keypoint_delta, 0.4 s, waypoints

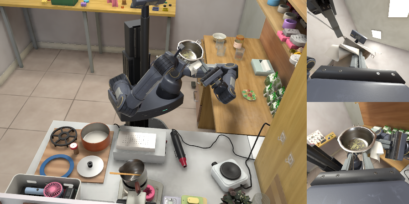R 161 719 1180, 43 38 82, 79 28 -54, 33. L 261 748 1210, -64 -54 55, 76 -53 36, 2. Base. Camera 1165, 2 65 76, 100 -3 0

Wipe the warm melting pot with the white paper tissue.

R513510495489487504476477526 L465500490540490523528488524
